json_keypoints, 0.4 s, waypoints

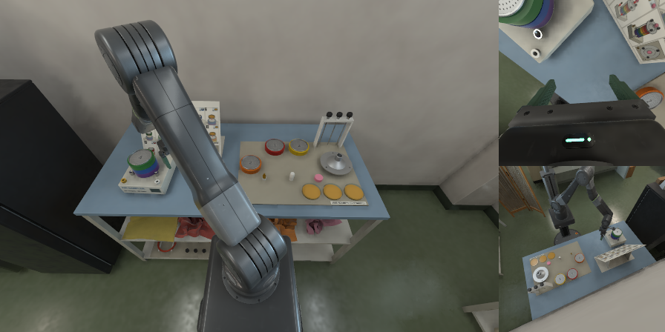R 502 318 929, 0 0 -100, 79 -61 0, 105. Base. Head 1 49. Camera -91 4 1571, 65 1 -76, 2 -100 0
{"arm": {"points": [501.8, 318.3, 1049.2, 452.7, 356.8, 929.2, 551.3, 280.2, 929.2]}, "base": [0.0, 0.0, 0.000], "head": [0.018, 0.859]}

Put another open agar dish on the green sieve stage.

{"arm": {"points": [487.4, 173.4, 1024.8, 439.3, 213.1, 904.8, 535.4, 133.5, 904.8]}, "head": [0.016, 0.859]}
